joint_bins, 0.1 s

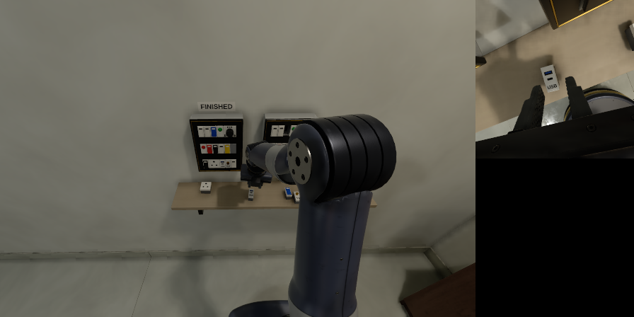R joints -11 28 93 -7 42 24, 536 74 896, 30 -3 -96, -14 -99 -2, 31. Torso joints 423. Base. Camera 26 152 1459, 77 -1 -64, -2 -100 0

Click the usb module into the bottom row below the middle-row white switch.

128 135 122 131 134 127 72 128 128 128 128
